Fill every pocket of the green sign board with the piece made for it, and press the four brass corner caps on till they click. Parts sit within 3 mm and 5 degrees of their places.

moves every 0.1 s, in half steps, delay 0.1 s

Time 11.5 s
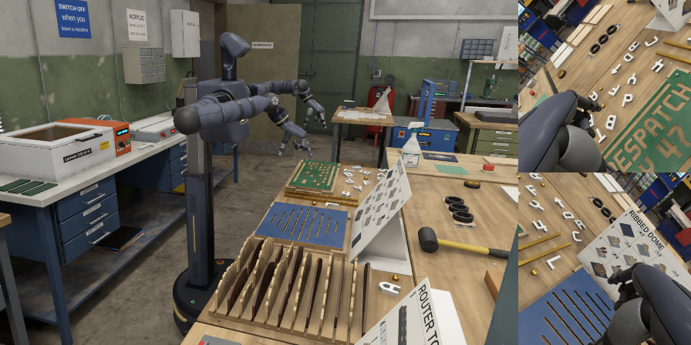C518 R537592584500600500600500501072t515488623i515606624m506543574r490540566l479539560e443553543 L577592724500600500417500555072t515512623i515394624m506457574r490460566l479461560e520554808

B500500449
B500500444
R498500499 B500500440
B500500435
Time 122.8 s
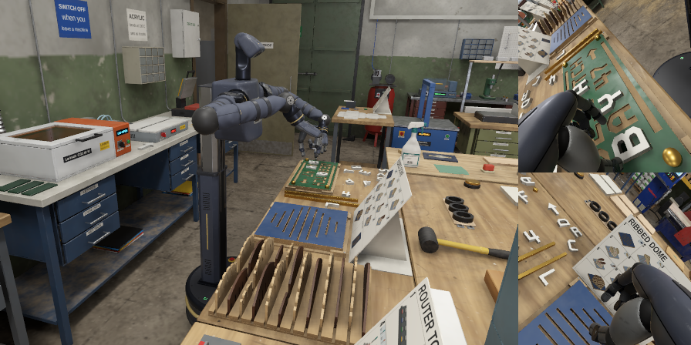C518 R552592590500600500600500501020t515523625i515571625m506544574r490540566l479539559e459555549 L587643754497600498525502597034t515486624i515420625m506456574r490460565l479461559e536563815

L541498424500482500500e538526478
L545498413498480499500e547530470
L548496408499478497500e548536465
L548498405501478498500
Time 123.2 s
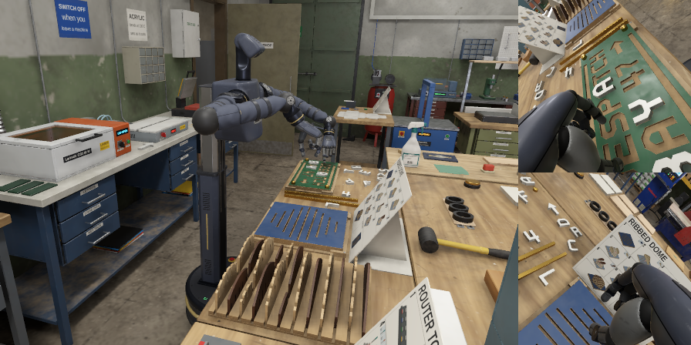C518 R552592590500600500600500501020t515523625i515571625m506544574r490540566l479539559e459555550 L597642735498600498510503599034t515487624i515419625m506456574r490460566l479461560e547571808

L549496403499478497500
L549498403498478499500
L549498406498478499500
L549498406501478498500
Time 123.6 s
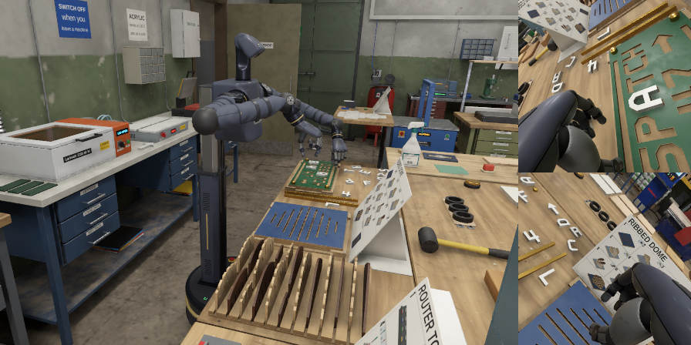C518 R552592590500600500600500501020t515523625i515571625m506544574r490540566l479539559e459555550 L607642716498600497495503600034t515487624i515419625m506456574r490460566l479461560e555578800

L548500408501478498500
L545506413499478497500
L538514425499480497500
L524524449499486497500
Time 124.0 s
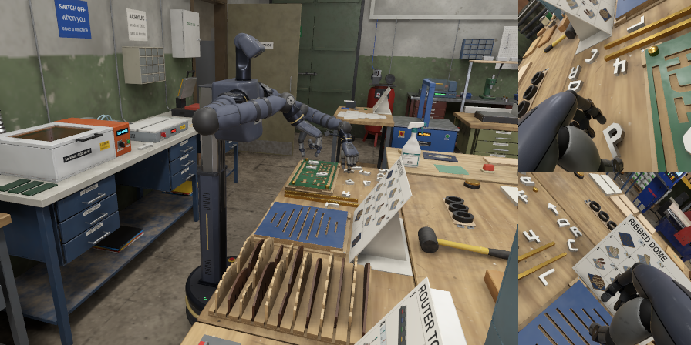C518 R552592590500600500600500501020t515523625i515571625m506544574r490540566l479539559e459555549 L618643695499600497478502597034t515487624i515419625m506456574r490460566l479461560e568584782

L513528473499490497500e512510475
L505522491
hold
hold
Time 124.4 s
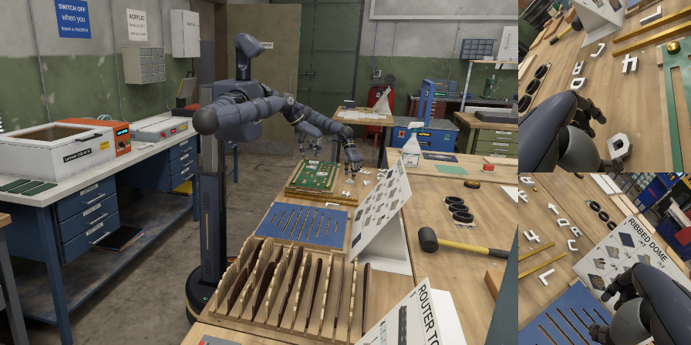C518 R552592590500600500600500501020t515523625i515571625m506544574r490540566l479539559e459555549 L620647691500600497473503596034t515487624i515419625m506456574r490460566l479461560e569586779

hold
L500514500t500495500i500504500
L500526500i500505500
L500530500t500495500i500505500
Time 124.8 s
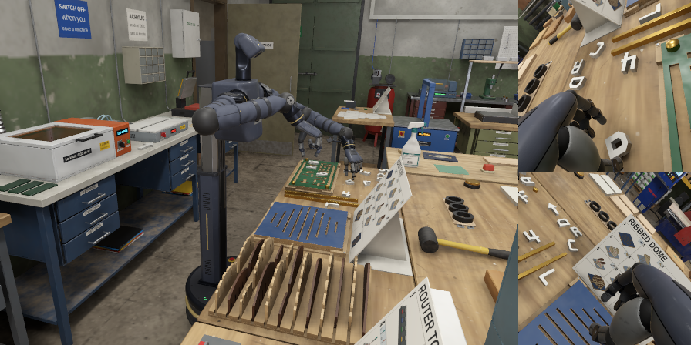C518 R552592590500600500600500501020t515523625i515571625m506544574r490540566l479539559e459555550 L620650691500600497473503596030t515484624i515422626m506456574r490460566l479461560e569587778

L502526501t500496500i500505500
L500520500t500496500i500506500
L500514500t500496500i500506500
L500508500t500496500i500506500m500500501
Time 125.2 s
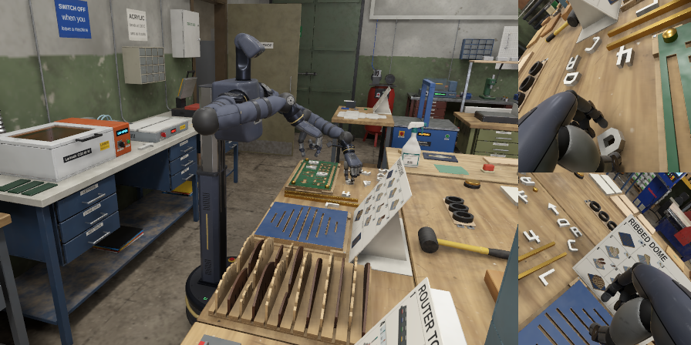C518 R552592590500600500600500501020t515523625i515571625m506544574r490540566l479539559e459555550 L620655691501600497473503596022t515479624i515428626m506456574r490460566l479461560e569589777

L500504500t500496500i500506500
Lt500496500i500506500
Lt500498499i500503499
Lt500494499i501507498m500500498r500499499l500499498
Lt500491498i501509497m500500497r500500497l501500497
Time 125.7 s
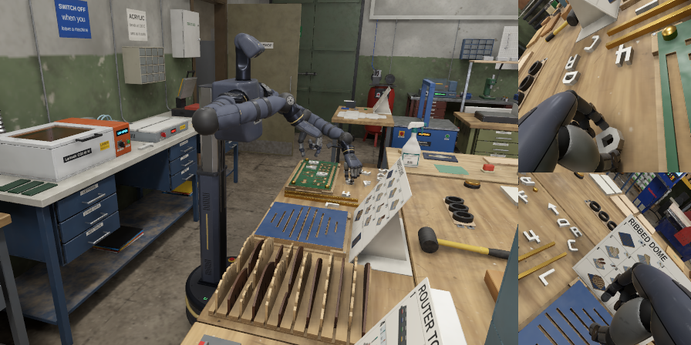C518 R552592590500600500600500501020t515523625i515571625m506544574r490540566l479539559e459555550 L620655691501600497473503596018t515477624i515432625m506456574r490460566l479461559e569589777

Li501508498m500500497l501500497
L500498500t501490498i501508498m500500497r500500497l501500497
L500488500t501491498m500500497r500500497
L497474501500496500500m500500497r500500497l500500498
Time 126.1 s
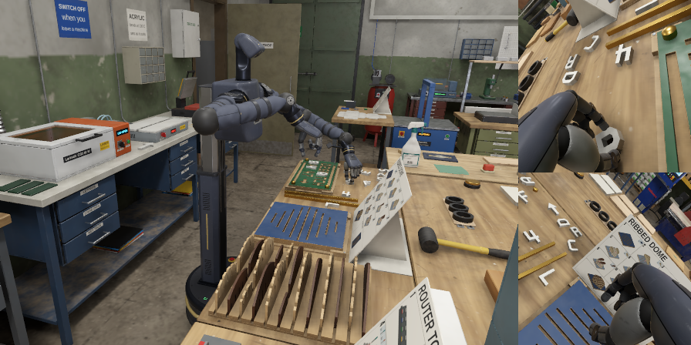C518 R552592590500600500600500501020t515523625i515571625m506544574r490540566l479539559e459555550 L620654691500600497473503596017t515476624i516433625m506456570r490460562l479461556e569589777

L494454506500484500500m500500497r500500497l500500498
L485440514502468501500
L461448535502452501500m500500497r500499497l500499498e464488558
L439462557500438500500e436512571
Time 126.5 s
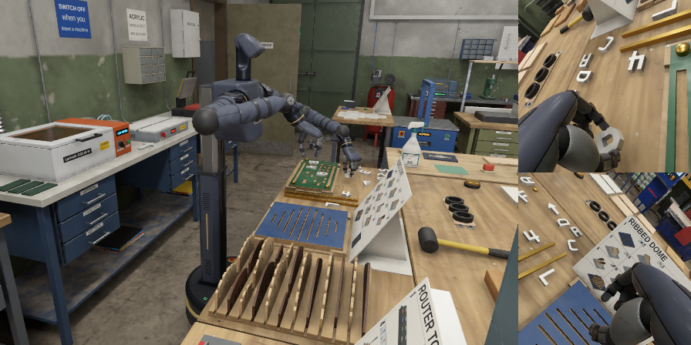C518 R553592590500600500600500501020t515523625i515571625m506544574r490540566l479539559e459555550 L616644695501600498453502588017t515476624i515433625m506456566r491460559l479460553e565585786

L427478571500428500500m500500497l500499498
L421492577500424500500m500499498r499499499
L426506573500428500500
L437516561500438500500
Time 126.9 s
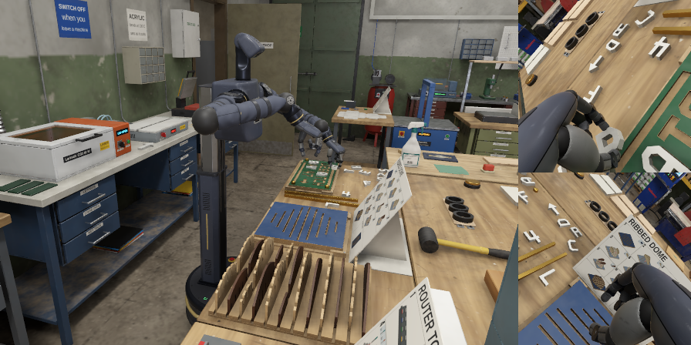C518 R552592590500600500600500501020t515523625i515571625m506544574r490540566l479539559e459555550 L600641711503600498414503551017t515476624i515433625m506455563r490459557l479459551e550586800

L455524541502452501500m500500499r500498499l500499499
L474528524502466501500
L489522512501482503500
hold
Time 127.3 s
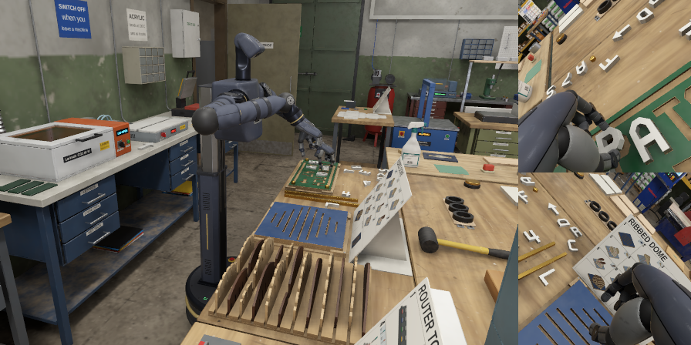C518 R552592590500600500600500501020t515523625i515571625m506544574r490540566l479539559e459555549 L594645717503600499404503527017t515476624i515433625m506455563r490457556l478458551e546588802

L500504500
hold
hold
hold
L501504503
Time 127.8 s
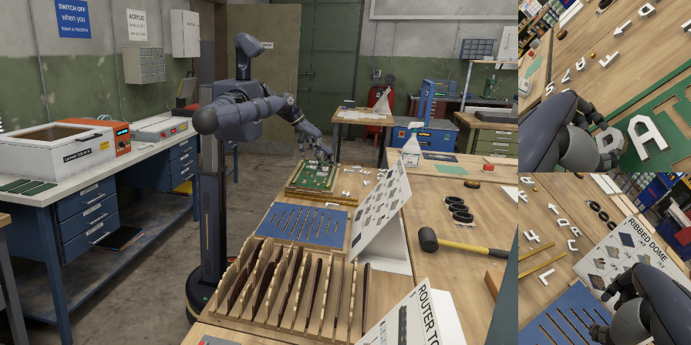C518 R552592590500600500600500501020t515523625i515571625m506544574r490540566l479539559e459555549 L594646717502600499404502527017t515476624i515433625m506455562r490457556l478458551e546588802

L501508503499498497500
L499512502
L500514500
L500512500
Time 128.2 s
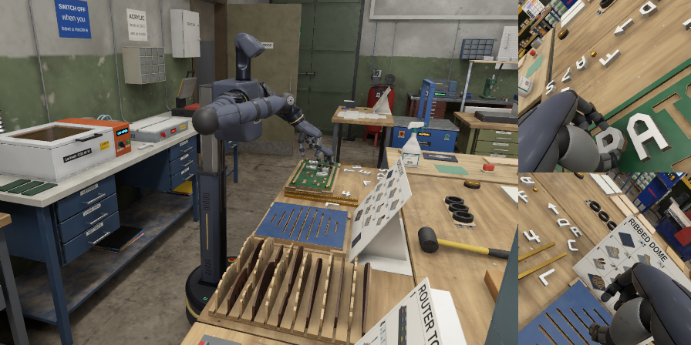C518 R552592590500600500600500501020t515523625i515571625m506544574r490540566l479539559e459555549 L594649718503600499403503526017t515476624i515433625m506455562r490457556l478458551e545589802

L500508500
L500506500
hold
L500502500
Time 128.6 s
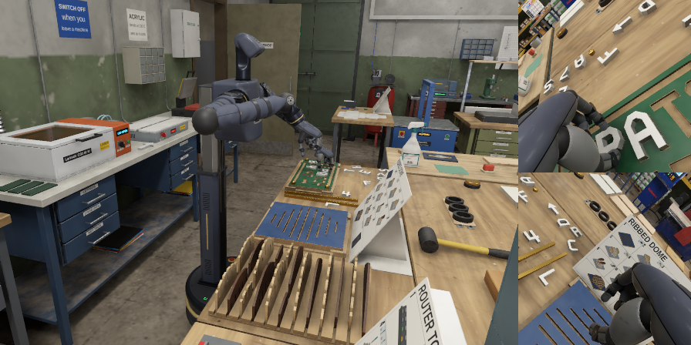C518 R552592590500600500600500501020t515523625i515571625m506544574r490540566l479539559e459555549 L594650717503600499403504526017t516476624i515433625m506455562r490457556l478458551e545590802

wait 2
L500502500t500496499i500504499
L500504500t499500500i500501500
L500502500t500502500i500499500
L500500500t500503500i500497500
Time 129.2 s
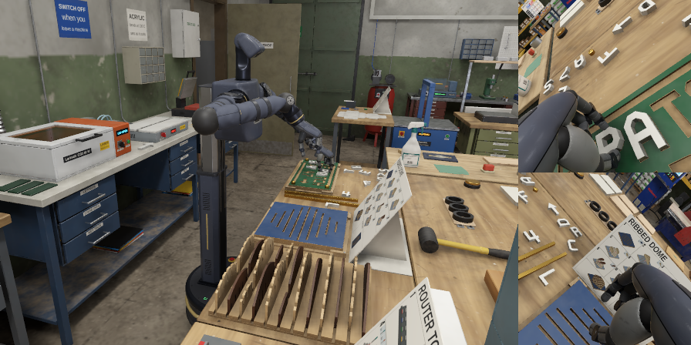C518 R552592590500600500600500501020t515523625i515571625m506544574r490540566l479539559e459555549 L594650717503600499403503526019t515477624i515431625m506455562r490457556l478458551e545590801

L500488500t500504500i500497500
L500474500t500506500i500494500m500501503r500501502l500501501
L500466500t500503500m500501507r500503503l501502505
L499466502m500502507r500501505l500501504
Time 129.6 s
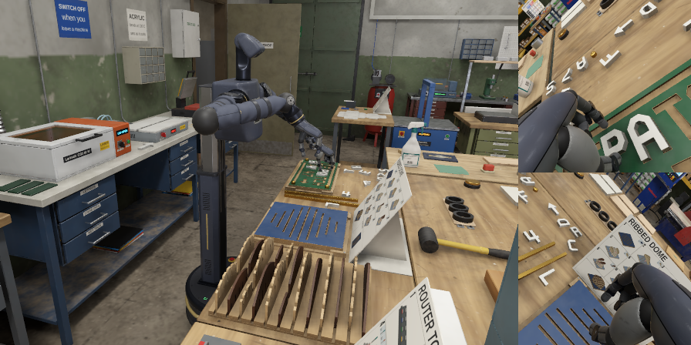C518 R552592590500600500600500501020t515523625i515571625m506544574r490540566l479539559e459555549 L594646717503600499403504526026t515482624i515425625m506456566r490458558l478460552e545588802

L499478502m500500506r500501503l501502504
L500492500m500500505r500500502l500501504
Lr500500502l501500504
Lr500500502
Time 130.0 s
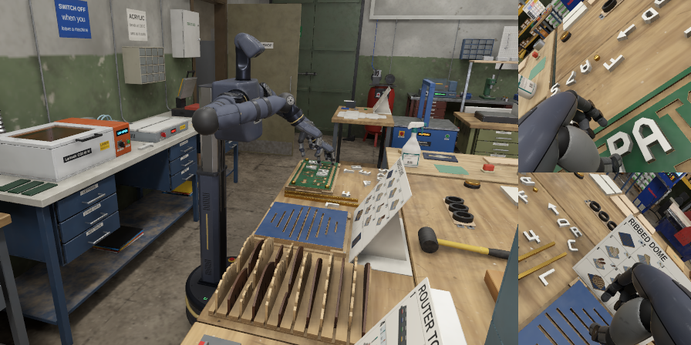C518 R552592590500600500600500501020t515523625i515571625m506544574r490540566l479539559e459555549 L594643718503600499403503526027t515482624i515424625m506457573r490459562l478461558e546587802

L503500499t500505500i500496500m500500501r500500502
L521498496t500508500i500492500r500500502l500500501
L542498492r500500502
L564500489r500500502
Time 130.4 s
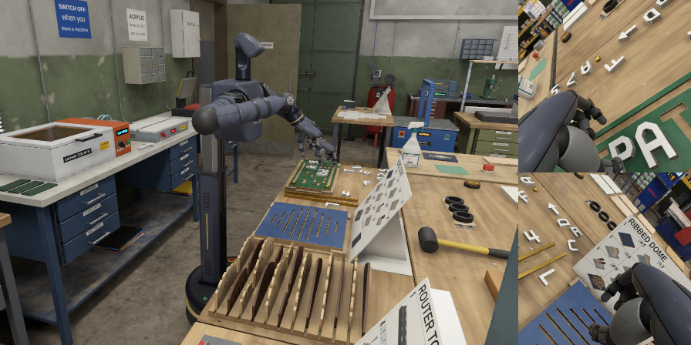C518 R552592590500600500600500501020t515523625i515571625m506544574r490540566l479539559e459555549 L598643717503600499403503526036t515488624i515418625m506457574r490459564l479461559e547588801

L581500487500502500500e534506469
L594498485r500501501
L602496483
L605496482500500500500
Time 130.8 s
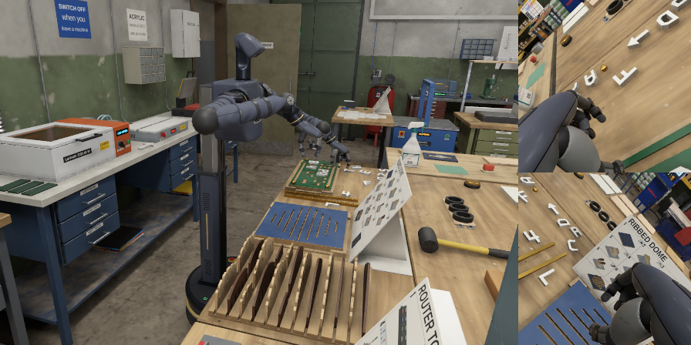C518 R552592590500600500600500501020t515523625i515571625m506544574r490540566l479539559e459555549 L618642713503600499404503527038t515490624i515417625m506457574r490460566l479461560e556591792

L605498482
L602498483500502500500
L602498483
L604498484e547494435
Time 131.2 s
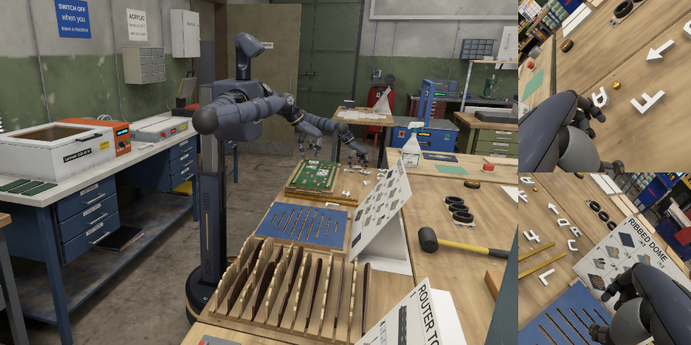C518 R552592590500600500600500501020t515523625i515571625m506544574r490540566l479539559e459555549 L641642709502600499404502528039t515490624i515416625m506457574r490460566l479461560e565592780

L602500483
L595508483
L581516484
L556524491
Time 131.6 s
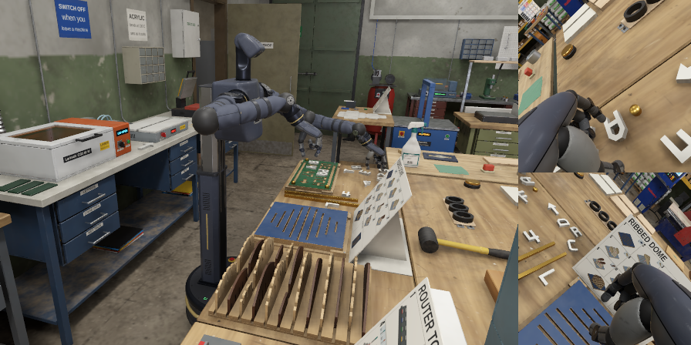C518 R553592590500600500600500501020t515523625i515571625m506544574r490540566l479539559e459555549 L661644706501600499404502528039t515490624i515416625m506457574r490460566l479461560e574591763

L532528497
L512520500501500498500
L502508501
hold
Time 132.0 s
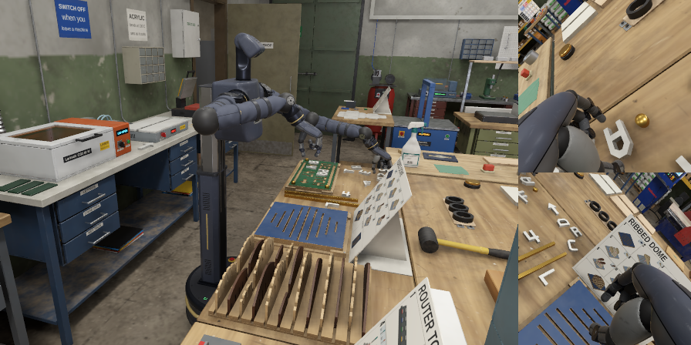C518 R552592590500600500600500501020t515523625i515571625m506544574r490540566l479539559e459555549 L665647705502600499404502528039t515490624i515416625m506457574r490460566l479461560e576591758

hold
L500514500t500495500i500504500
L499528502500498500500t500494500i500505500
L499530502i500505500
